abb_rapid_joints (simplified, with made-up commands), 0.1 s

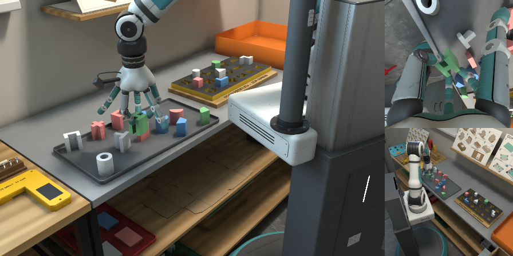R joints -64 19 112 0 49 120, 270 437 907, 0 0 -100, 56 -83 0, 42, tips 0 -29 146, 104 -34 137, 17 24 146, -17 24 146, -109 -35 133. Torso joints 604. Base. Camera -677 764 1410, 78 -41 -48, -47 -88 -2
MoveAbsJ [-64.3,18.8,111.8,0.2,49.4,120.4], v10, fine, tool0;
g_MoveTo 42.4;
Set_thumb [0.0,-29.0,146.2];
Set_index [104.3,-33.9,136.6];
Set_middle [17.2,24.0,146.4];
Set_ring [-16.8,23.7,146.4];
Set_little [-108.6,-35.3,133.1];
Set_torso [604.3];
Set_base [0.0,0.0,0.0];

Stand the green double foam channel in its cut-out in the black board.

MoveAbsJ [-63.8,18.5,112.1,0.2,49.4,119.1], v20, fine, tool0;
g_MoveTo 39.0;
Set_thumb [0.0,-27.0,145.4];
Set_index [108.5,-35.2,132.4];
Set_middle [17.5,23.2,146.0];
Set_ring [-15.9,22.5,145.4];
Set_little [-108.6,-35.4,133.3];
Set_base [0.1,-0.1,0.0];
